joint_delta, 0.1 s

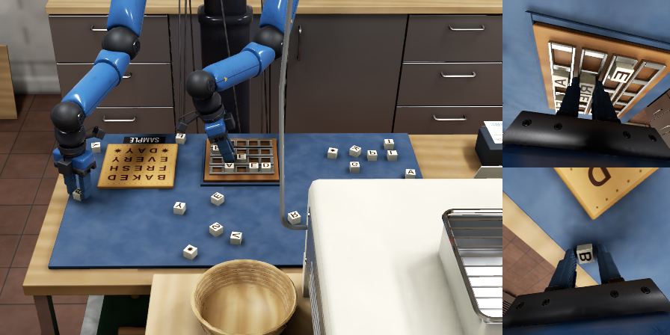R joints 17 29 61 0 -90 11, 579 -372 36, 0 -1 -100, 47 88 -1, 35. L joints -37 17 81 -15 -109 123, 449 11 58, 0 31 -95, -100 0 0, 23. Torso joints 793. Base. Camera 2104 34 1203, -81 2 -58, 2 100 1

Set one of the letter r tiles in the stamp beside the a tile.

R501501498502499499468 L500498493503508502515 T499 B500500500
